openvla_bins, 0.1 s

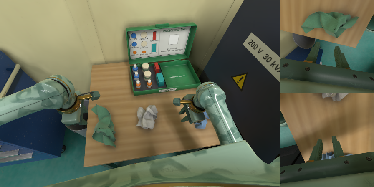R 202 109 606, -15 49 86, -14 -87 48, 26. L -229 95 522, -1 48 88, 14 87 -47, 40. Base. Head -11 56. Camera 660, 0 -56 -83

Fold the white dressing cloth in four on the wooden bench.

128 128 128 128 128 128 61 130 129 129 128 127 127 92 128 128 128 128 128
